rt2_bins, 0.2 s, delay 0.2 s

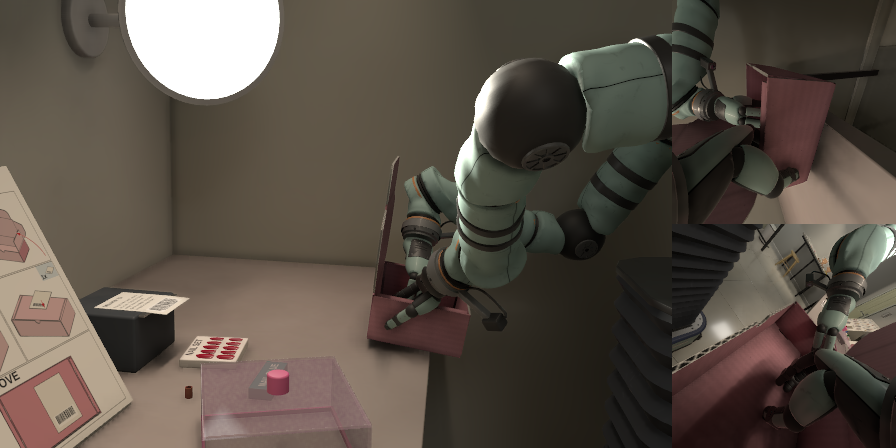R 468 -143 801, 18 -4 -98, -1 100 -4, 29, tips 12 18 104, 18 59 105, 3 61 105. L 492 -24 821, 73 3 -68, -4 100 0, 3, tips 15 -34 102, 17 -49 104, 2 -50 104. Base. Camera 424 884 1120, 16 -97 -17, -99 -17 3

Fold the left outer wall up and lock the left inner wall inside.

0 128 128 128 128 128 128 161 128 128 128 128 128 128 128 128 128 128 129 124 128 128 128 255 128 128 128 128 128 128 128 128 128 128 128 128
